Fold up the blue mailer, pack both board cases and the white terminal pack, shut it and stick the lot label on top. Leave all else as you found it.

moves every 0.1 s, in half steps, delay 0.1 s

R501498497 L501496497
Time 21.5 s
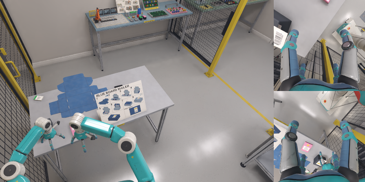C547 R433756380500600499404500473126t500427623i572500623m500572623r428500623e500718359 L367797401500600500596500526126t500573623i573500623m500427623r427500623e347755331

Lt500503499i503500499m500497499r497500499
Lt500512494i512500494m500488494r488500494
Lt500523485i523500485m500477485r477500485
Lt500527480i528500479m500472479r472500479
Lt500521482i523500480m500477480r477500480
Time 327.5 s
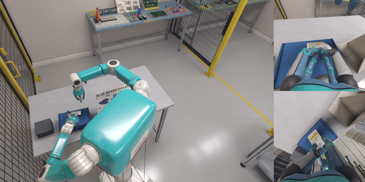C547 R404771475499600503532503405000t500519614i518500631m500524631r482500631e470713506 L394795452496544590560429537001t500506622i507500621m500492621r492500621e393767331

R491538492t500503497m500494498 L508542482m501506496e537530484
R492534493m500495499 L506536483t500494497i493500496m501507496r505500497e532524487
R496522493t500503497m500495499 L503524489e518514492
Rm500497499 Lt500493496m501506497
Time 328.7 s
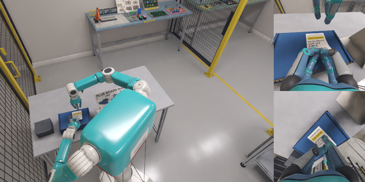C547 R395792469500600503532503405000t500519613i518500631m500523630r482500631e462723496 L396804448496544590560429537001t500506622i507500621m500492621r492500621e401774328

R478558485t500503497
R489550492t500503498
R496542497 Lm501506497
R500530500 Lt500494497m501506497r505500497
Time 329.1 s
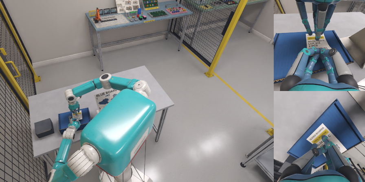C547 R391804466500600503532503405000t500519613i518500631m500524631r482500631e458731487 L396804448496544590560429537001t500507622i507500621m500492621r492500621e401774328

R502518499
Rt500502498 Lt500493496m501506497r504499498
Rm500495499 Lt500492495i492500495m501507496r505499497
Lt500491495i491500495m501508496r506499497
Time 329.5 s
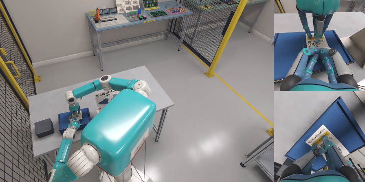C547 R391807466499600503532503405000t500519613i518500631m500523631r482500631e458733486 L396805448496544590560429538001t500507622i507500621m500492622r492500621e401774328

Rm500494499 Lt500491494i490500494m501509495
Rt500502498 Lt500493496i492500496m501507497r505499498
Rm500493499 L502494499t500498499i497500499m500502499r502500499
Rt500503497m500493498 L502492499t500501500i501500500m500499500r499500500
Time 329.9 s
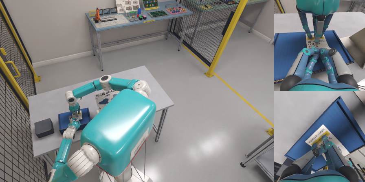C547 R391807466499600503532503405000t500519614i518500631m500523631r482500631e458733486 L396804448496544590560429538001t500506622i507500621m500492622r492500621e401774328

Rt500502498 L502492499t500502500i502500500m500498500r498500500
Rm500490497 L503492496t500503500i503500500m500497500r496500500
Rt500502498m500492498 Lt500504500i504500500m500496500r495500500
Rm500491498 Lt500508500i507500500m500491500r490500500
